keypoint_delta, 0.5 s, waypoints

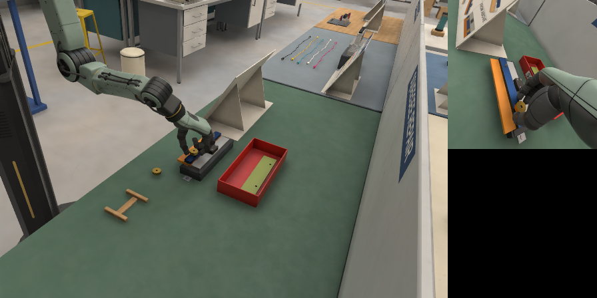R -40 638 888, 0 100 -1, 95 0 32, 30, tips 20 31 149, 31 80 150, 8 81 150, -13 48 79. Base. Camera 712, 6 57 82, 100 -10 0

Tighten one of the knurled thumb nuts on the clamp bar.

R501501499525499473472499531t500500500i500500500m500500500r500500500 B500500500
